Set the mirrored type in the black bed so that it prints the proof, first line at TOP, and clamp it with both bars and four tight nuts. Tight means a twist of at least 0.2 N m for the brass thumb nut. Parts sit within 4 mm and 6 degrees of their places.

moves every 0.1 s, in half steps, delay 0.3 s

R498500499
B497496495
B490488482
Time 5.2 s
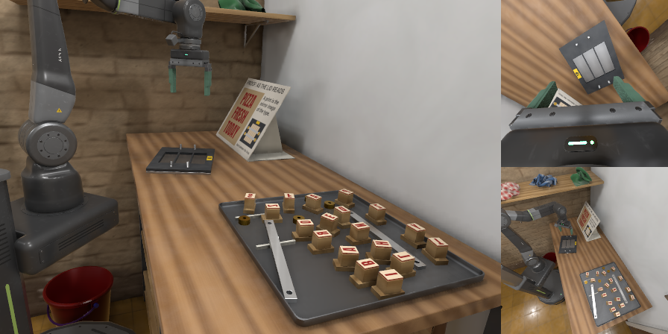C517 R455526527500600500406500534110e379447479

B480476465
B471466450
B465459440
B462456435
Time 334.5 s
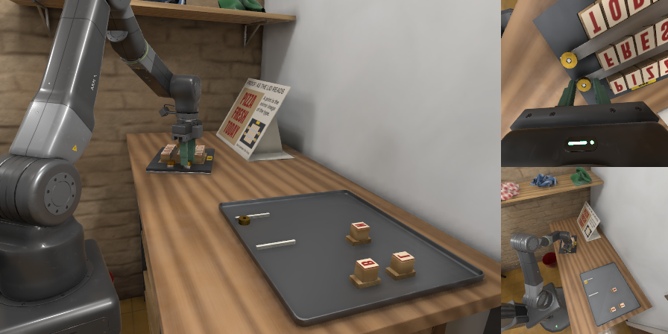C517 R456578511500600500511500599034e424463445

R500498498500378500500
R501498498500380500500
R501498498500380500500
R500498498500378500500
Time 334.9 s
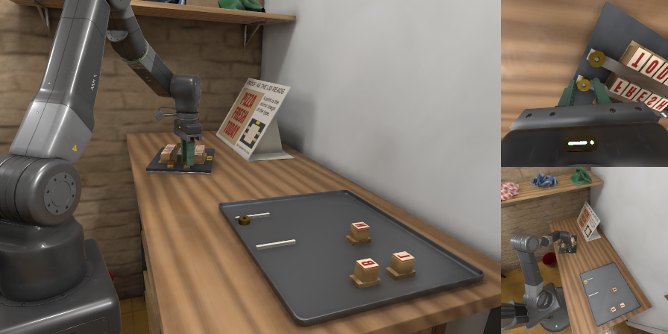C517 R456578511500600500429500570034e424463445

R499498496500378500500
R499498496500378500500
R500498498500378500500
R500498498500378500500
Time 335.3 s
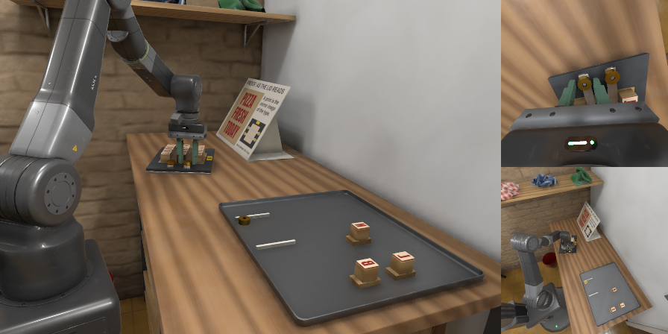C517 R456578511500600500401500488034e424463445

R500498498500380500500
R500498498500380502500
R500498498500378502500
R501498496502378500500
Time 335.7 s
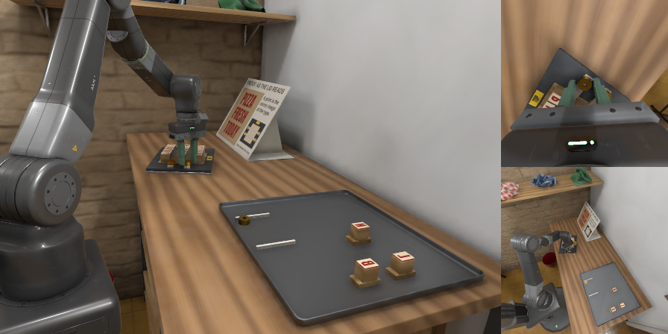C517 R456578511500600499447500415034e424463445

R501498496502378500500
R500498498500378500500
R500498498500378500500
R500498498500388500467
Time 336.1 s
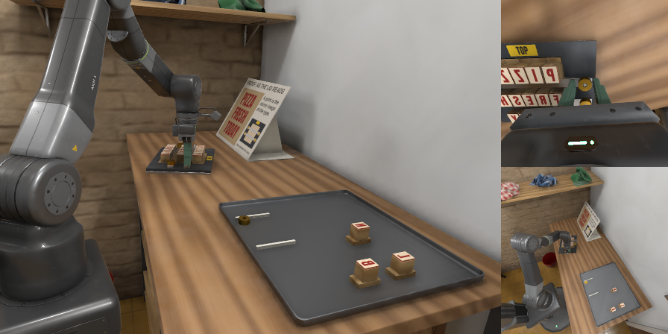C517 R456578511500600500534500406034e424463445

R499498496500428500500
R500498498500472500500
hold
hold
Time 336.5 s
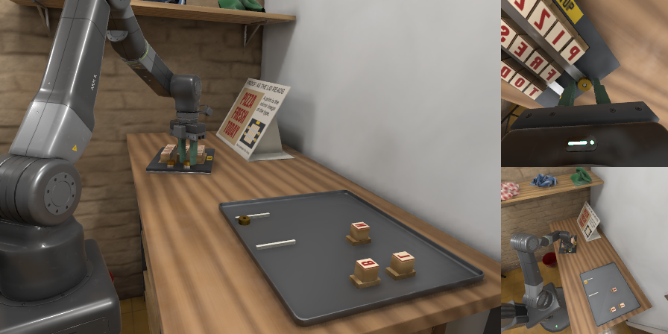C517 R456578511500600499590499456034e424463445

hold
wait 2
R500498498502514500500
R500498498502534500500
R500498498500556500500
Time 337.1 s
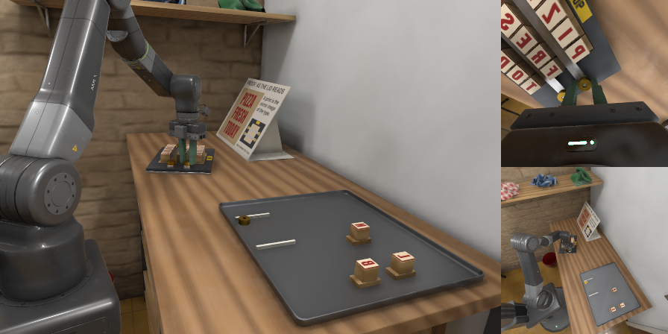C517 R456578511500600499590499455026e424463445

R500498498500576502500
R500498498500598500500
R500498498500614500500
R500498498500620500500
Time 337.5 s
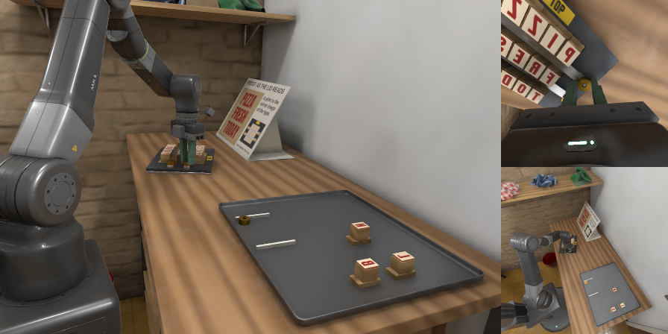C517 R456578511500600499567500426026e424463445

R500498498500622500500
R500498498500622500500
R500498498500622498500
R500498500500622498500
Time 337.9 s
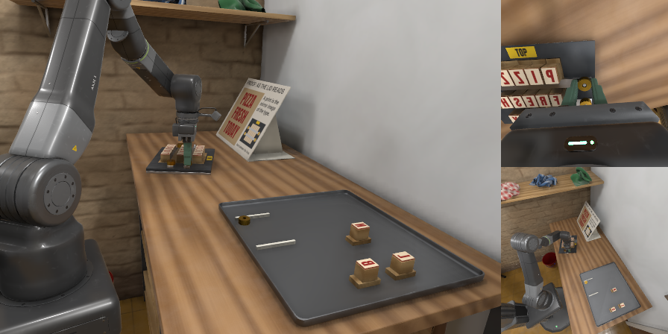C517 R456578511500600500487500401026e424463445

R500498500500622500500
R500498500502622500500
R500498500502622500500
R500498500502622500500
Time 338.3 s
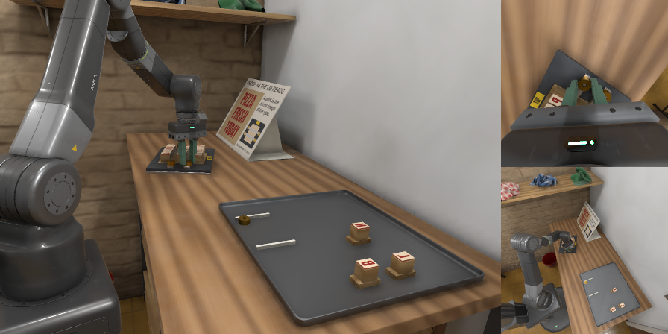C517 R456578511500600499414499449025e424463446

R500496500502622500500
R500496500500622498500
R500496500500622498500
R500496500501622498500
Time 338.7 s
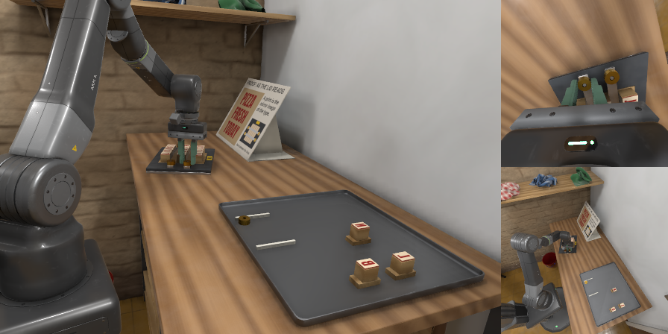C517 R456578511499600500406500535025e424463445

R500496500502618500500
R500498498500590500500
R500498498500560500500
R498498499502546500500
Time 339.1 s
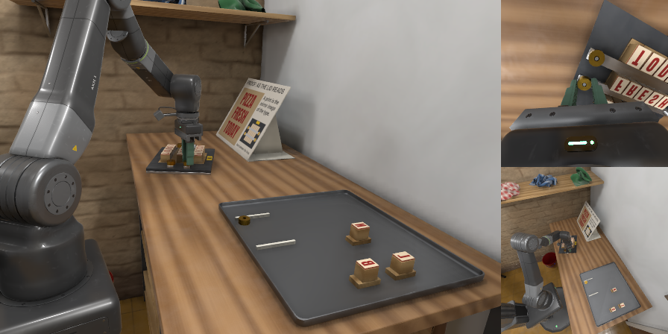C517 R456578511500600500468500595026e424463445

R500498498502542500500
R500498498500542500500
R500498498500546500500
R500498498500574500500
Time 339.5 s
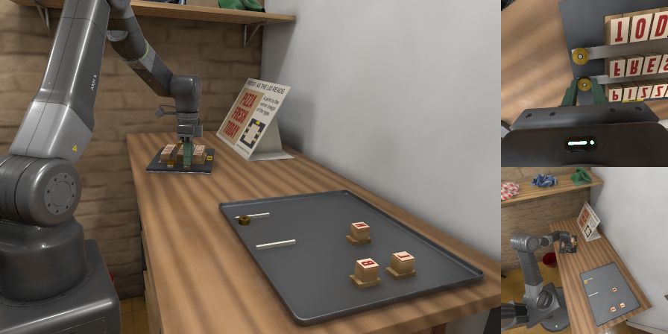C517 R456578511500600500505500600026e424463445

R500498500502600500500
R500498498500468500500
hold
hold
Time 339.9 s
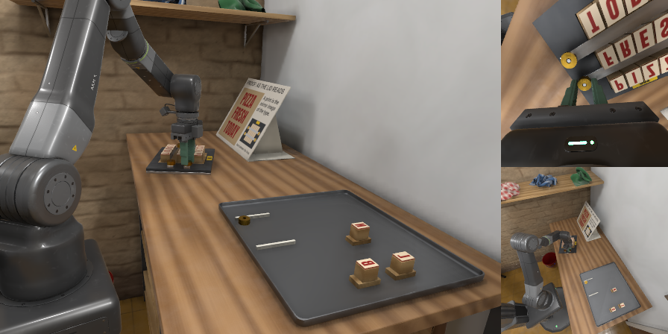C517 R456578511500600499555501583026e424463445

hold
hold
R501500498502550500500
R501500498502600500500
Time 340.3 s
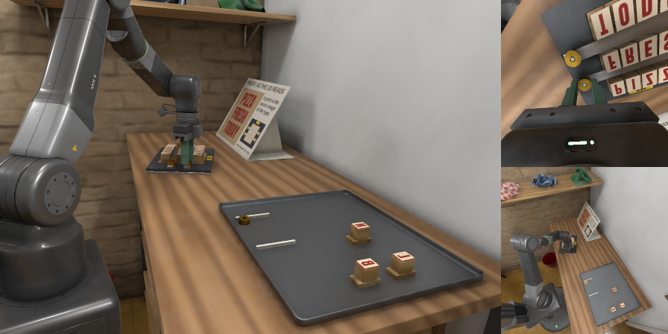C517 R456578511500600499523501597025e424463445

R501500498502620500500
R501498498500612500500
R501498498500572500500
R502498500502530500500
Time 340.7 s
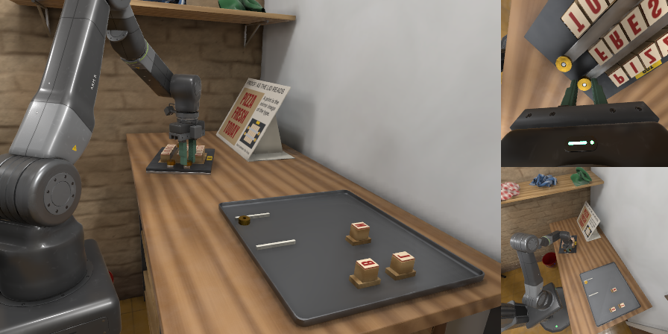C517 R456578511500600500571500570026e424463445

R502498500502506500500
hold
R502498500500498500510
hold
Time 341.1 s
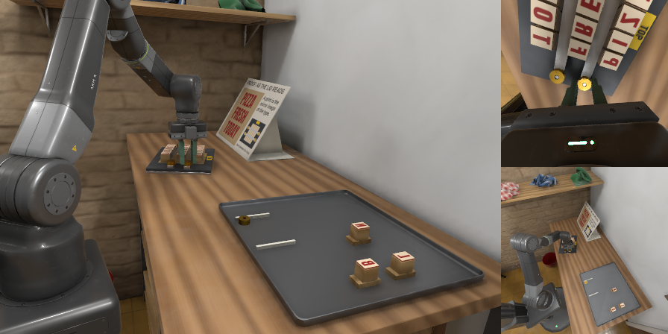C517 R456578511500600500590500543025e424463445

hold
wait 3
R499494496500500500503
R501474494
R505454486502496500500
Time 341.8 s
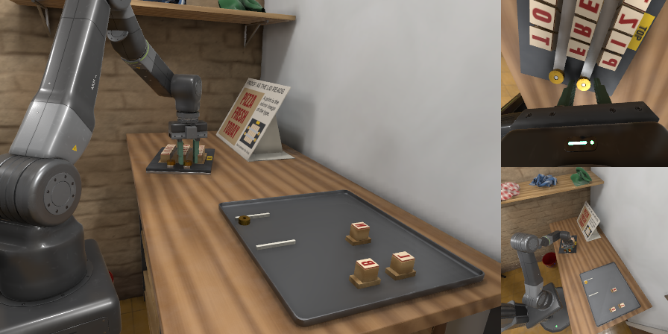C517 R457578511500600500590500543035e424463445

R519456460502478500500
R536474434500456500500
R540490427500442500500
R536496434500434500500
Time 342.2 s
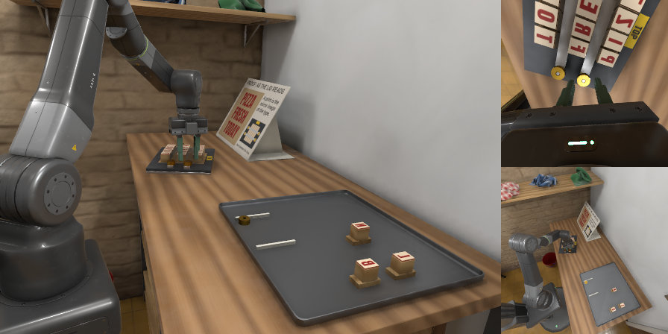C517 R458571508500600501587500549038e424460439

R532498437498430500500
R532498437498430499500
R533500439500430498500
R533498439500430500500
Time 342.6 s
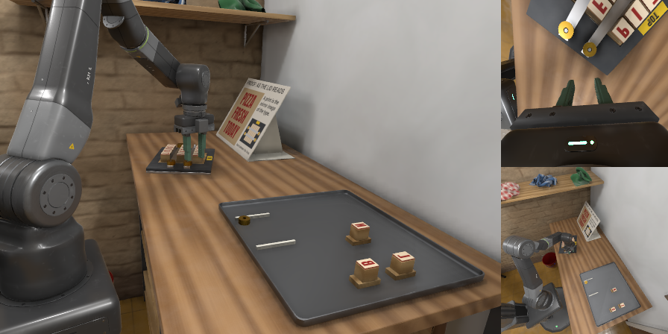C517 R465570495500600501561500580038e426456431

R533498439500432500500
R533498439500432500500
R533500439500430500500
R533500439500430498500
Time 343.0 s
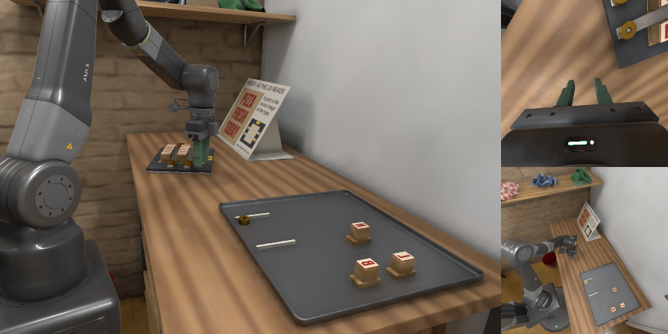C517 R473570481500600500507500600038e428454424

R531498439500430498500
R531498439498430500500
R533500439498430500500
R533500439500430498500
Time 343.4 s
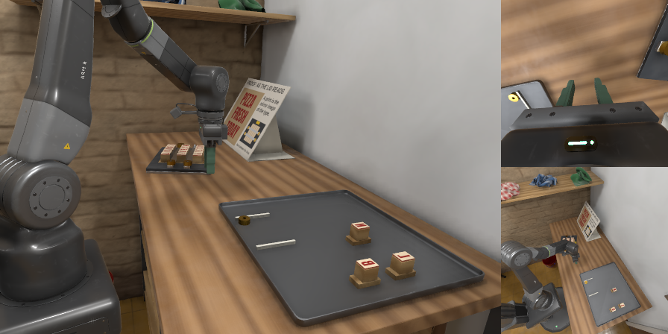C517 R480570469500600501463499593038e429452418

R533498439500430498500
R531498439500430500500
R533500441500430500500
R533500441500432498500
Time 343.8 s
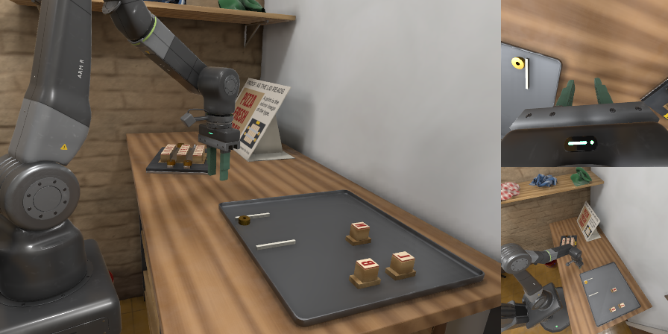C517 R487570455500600500418500557038e431451413

R533498441500432498500
R533498439498430499500
R534500434498432499500
R533500432500438500500
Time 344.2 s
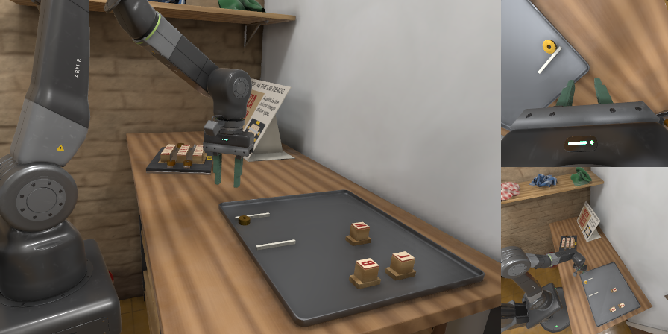C517 R494570444500600501401500516038e433451409

R531500441500458500500
R524500455500478500500
R512498474
R504498491
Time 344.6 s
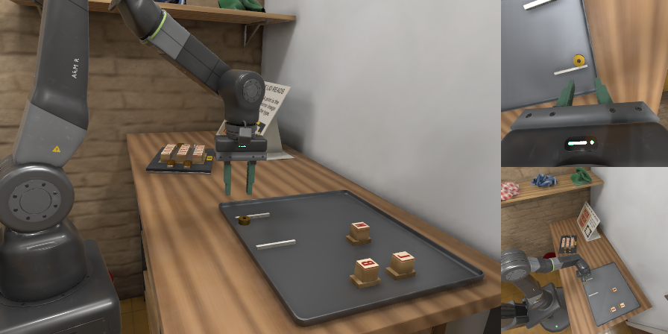C517 R502570429500600501405500468038e436451406

R500498500498500499500
hold
hold
hold
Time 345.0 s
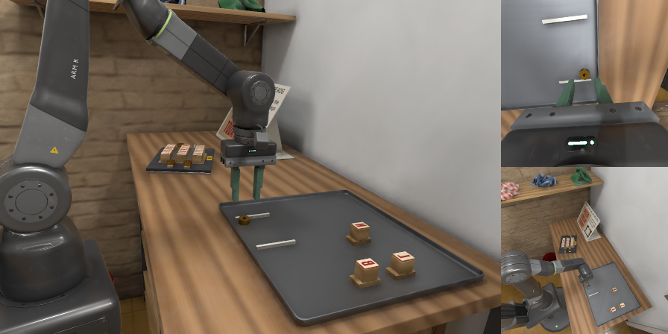C517 R504570426499600501407500464038e437451405

hold
R498500500
hold
R498500500
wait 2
R498524499
R496548499
R496554501
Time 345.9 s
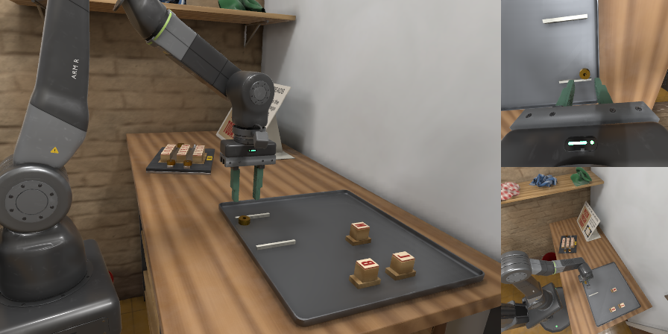C517 R504570426500600500407500464038e437451405

R498546500
R498536499
R500526498
R500514498
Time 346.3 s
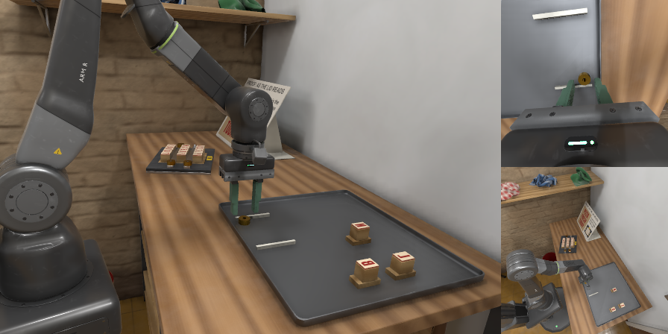C517 R503580426500600500407500464038e444453409

hold
R498498500
R498498500500500500462
hold
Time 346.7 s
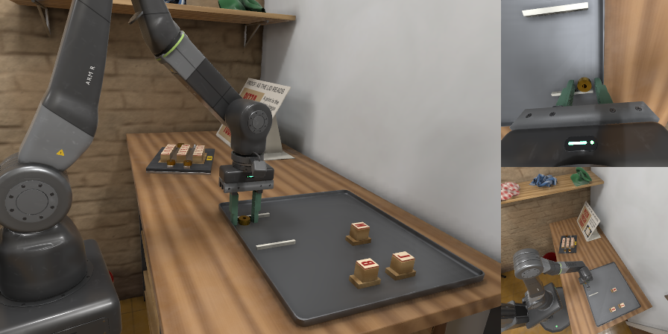C517 R504584426500600500407500464038e446455411

hold
hold
hold
hold
hold
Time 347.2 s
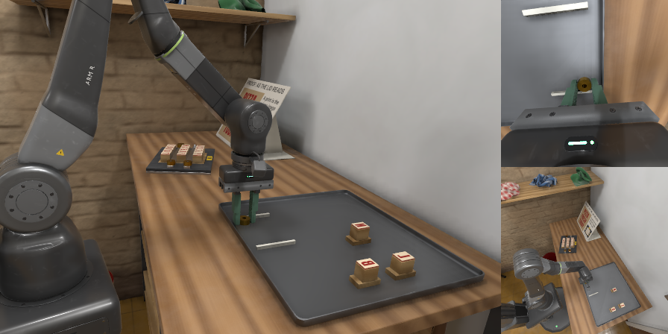C517 R503584426500600500407500464026e446455411

hold
R498474500
R497446503502498500500
R490428519501490498500
R483428541500480500500
R474452570498466500500
R467480592500456500500
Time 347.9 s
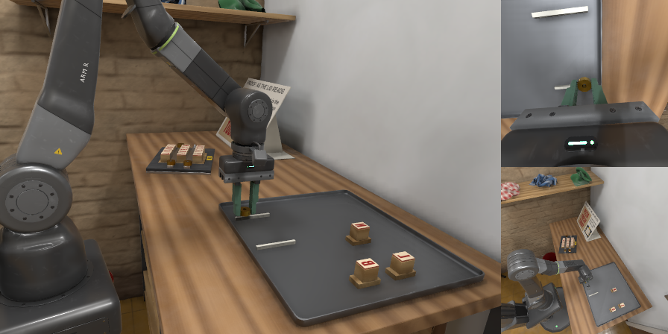C517 R503575428501600501408501462026e439452407

R461496604500448500500
R461498604500444502500
R461500604502444501500
R461500604502444501500
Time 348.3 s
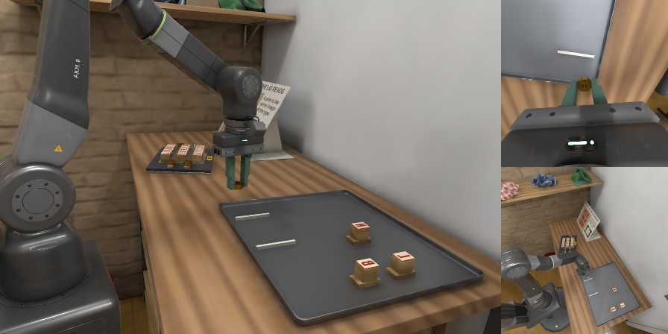C517 R496568446501600499423500436026e434451411

R461500604502444500500
R461500604500444500500
R461500604500444500500
R461500604502444501500
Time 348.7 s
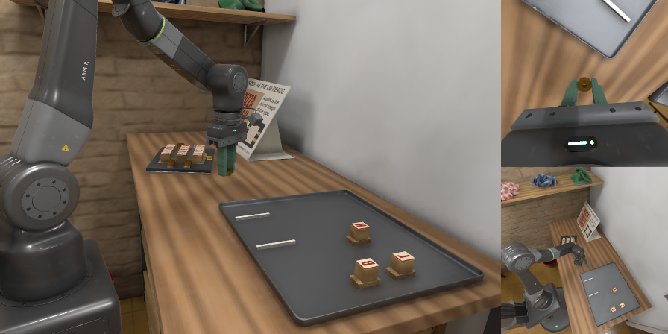C517 R488568468500600500456500410026e433453420

R463500603502444501500
R463500603502444500500
R461500602500444500500
R461498602500444500500
